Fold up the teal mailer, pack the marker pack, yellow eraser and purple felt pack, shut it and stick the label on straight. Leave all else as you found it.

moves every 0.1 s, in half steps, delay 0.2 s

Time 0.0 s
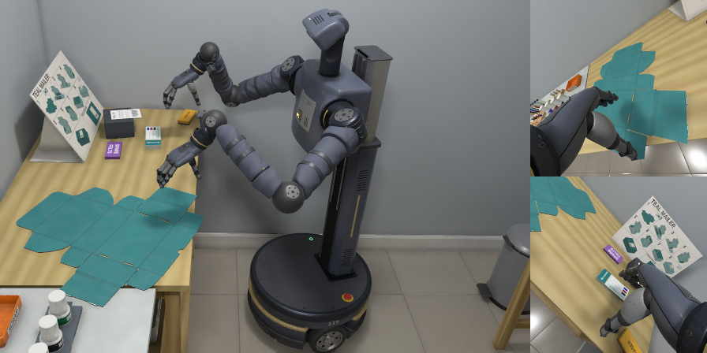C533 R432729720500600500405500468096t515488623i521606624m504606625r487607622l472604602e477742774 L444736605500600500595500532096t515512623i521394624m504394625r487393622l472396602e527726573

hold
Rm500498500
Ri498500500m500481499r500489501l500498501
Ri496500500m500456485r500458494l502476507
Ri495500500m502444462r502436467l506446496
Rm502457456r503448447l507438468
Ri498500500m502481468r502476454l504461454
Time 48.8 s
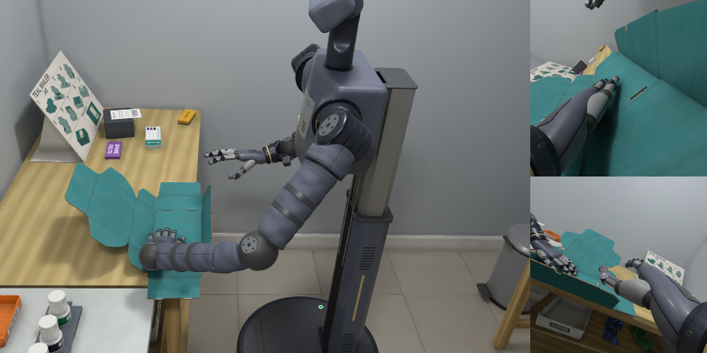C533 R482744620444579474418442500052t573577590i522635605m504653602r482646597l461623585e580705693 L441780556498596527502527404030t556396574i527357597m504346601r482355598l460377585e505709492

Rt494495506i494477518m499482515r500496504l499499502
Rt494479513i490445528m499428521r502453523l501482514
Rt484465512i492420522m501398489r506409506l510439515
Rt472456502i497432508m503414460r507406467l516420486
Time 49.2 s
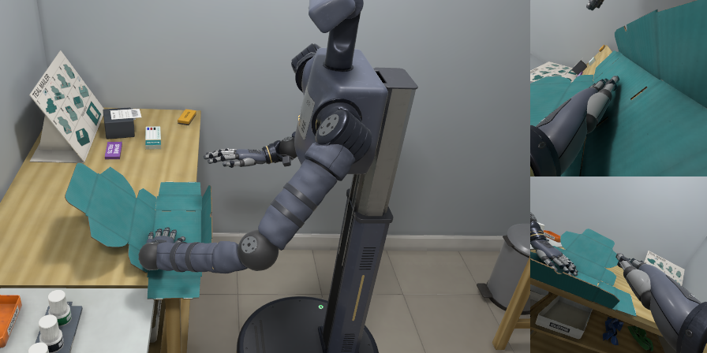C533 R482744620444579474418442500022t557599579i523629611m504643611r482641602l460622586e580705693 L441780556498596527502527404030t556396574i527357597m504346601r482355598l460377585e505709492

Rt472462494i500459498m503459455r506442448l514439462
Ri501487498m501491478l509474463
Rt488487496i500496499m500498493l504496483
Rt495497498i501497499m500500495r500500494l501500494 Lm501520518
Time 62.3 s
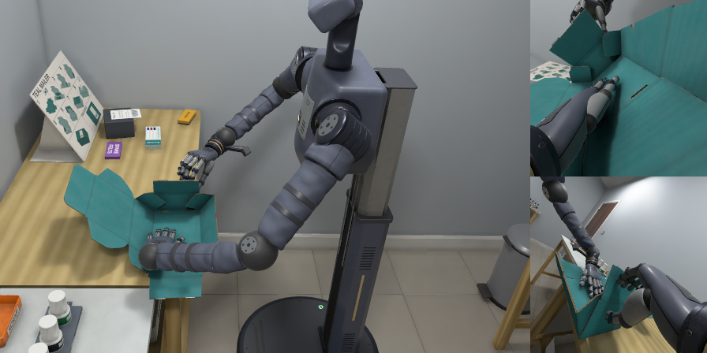C533 R455743610465570437466428439057t515511624i521583625m504583625r487584622l473585609e526699710 L441780556498596527502527404031t556396574i527355595m504346601r483355597l460377585e505709492

R524462540501536498500
R525460534506532494500 Li500501501
R521466526506526494500 Li500501502
R512476518505518496500 Lm505524519
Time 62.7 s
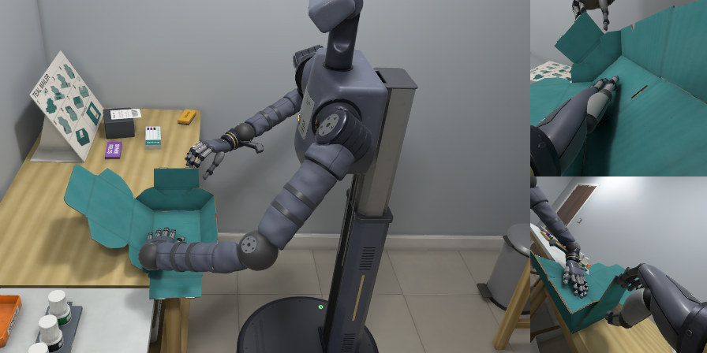C533 R460736620450568446453427451057t515511624i521582625m504583625r487584622l473585609e549702708 L441780556498596527502527404030t556396574i527356596m504346602r482355597l460377585e505709492

R504490508
Li500501501r500500499
Li501500500
Lm505524520
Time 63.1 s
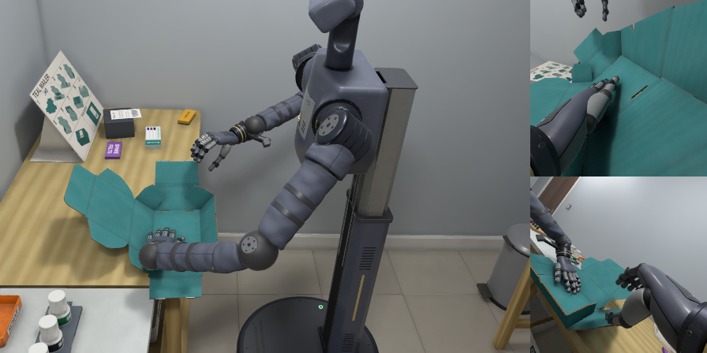C533 R463732623446571454446429454057t515511624i521582625m504583625r487584622l473585609e560700707 L441780556498596527502527404030t556396574i527356597m504347601r482355597l460377585e505709492

Li500501501
Lr500499498
Lr500499497
Lr500499497
Lr500498496
Lm504524520r500497495
R497500498501500498500t500493500i500507500m500506500r500506500l500504500 Lr500497494
R496500492504502493500t500485500i500515500m500515500r500514500l500510497 Lr500496493
R493498486510504485500t500484500m500516500r500514500l500511496 Lr500496492
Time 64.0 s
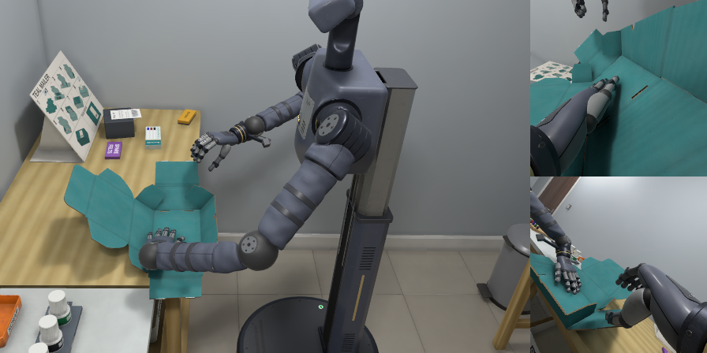C533 R462732623446571454446429454057t515511624i521582625m504583625r487584622l473585609e560701707 L441780556498596527502527404030t556396574i527356597m504347602r482355598l460377585e505709492

R492496480515508478500i500509500r500511500l500509496 Lr500497495
R490496476518510473500i500505500l499506497 Li499502501r500499499
R487496472519510472500l499506497
R487496472520510470500 Li499502502
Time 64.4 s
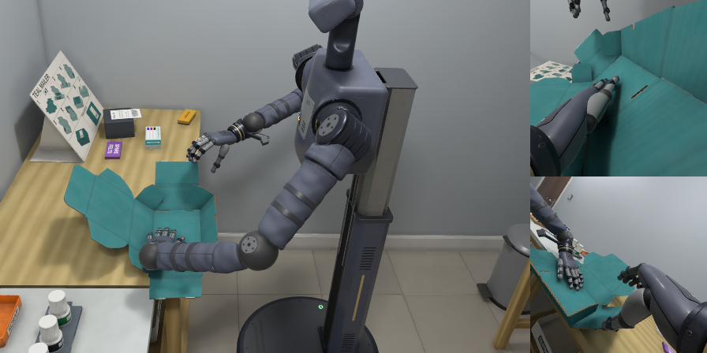C533 R462732621452578460438438452088t515495624i521597625m504599625r487598622l473594607e554700709 L441780556498596527502527404030t556396574i527356596m504346601r483353595l460377585e505709492

R486496471521510469500 Li500502503
R487496469520510467500 Li500502502m504525521
R485496468521508469500 Li500502503
R484496467520510470500 Li500502502
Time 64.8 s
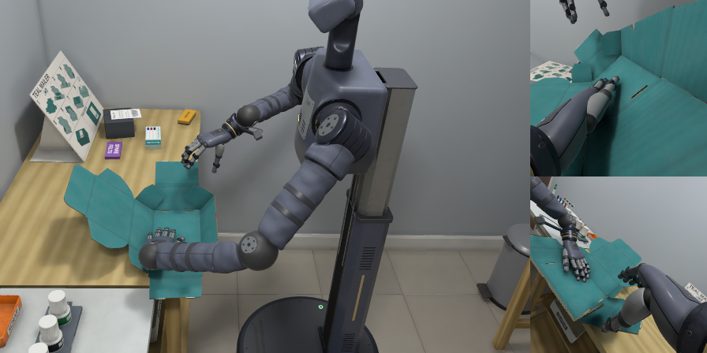C533 R460732615468592476423460449091t515494624i521600625m504600625r487600622l473596606e537704707 L441780556498596527502527404030t556396574i526357596m504346601r483353595l460377585e505709492

R484500467519512469500 Li500501502
R489504466519514469500
R497510464517516471500e427526422 Lm504525520
R506518463515518471500
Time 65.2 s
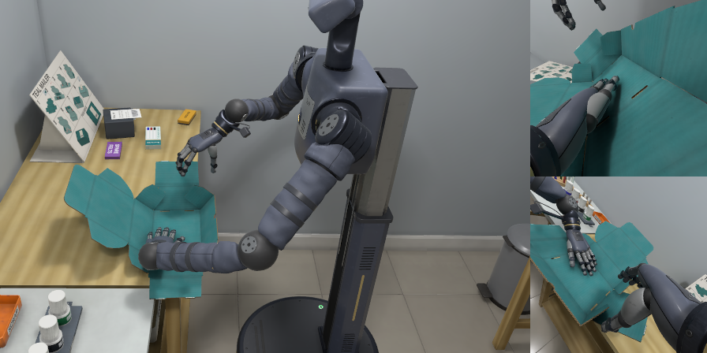C533 R458731609489599491413486452091t515494624i521600625m504600625r487601622l473596606e518714693 L441780556498596527502527404030t556396574i527357597m504346602r483353595l460377585e505709492

R513526463512522472500 Lm504526520
R520534463511526473500
R527540463510528475500
R529550464507528478500 Li500501501
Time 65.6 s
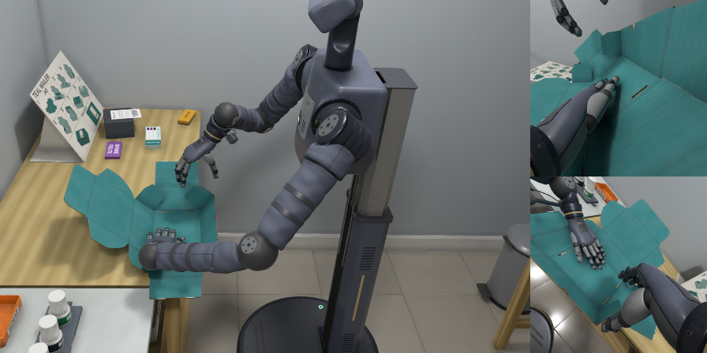C533 R460735601510599502407510464091t515494624i521600625m504600625r487601622l473596606e506719676 L441780556498596527502527404029t556396574i527357597m504347602r483353595l460377585e505709492

R525570466505524482500 Lm504525520
R518586476505518486500
R508588488503510492500
R492572494502504494500
